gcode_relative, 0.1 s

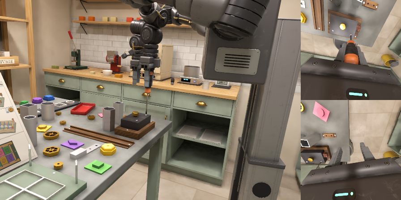R 470 -330 182, 0 0 -100, 0 -100 0, 56. L 356 -107 216, 0 0 -100, -21 -98 0, 29. Base. Camera 161 867 388, 18 -95 -24, -98 -20 7

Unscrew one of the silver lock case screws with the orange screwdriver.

T2 G91 G1 X0.0 Y0.0 Z0.0 A0.0 B0.0 C11.9 S0.2
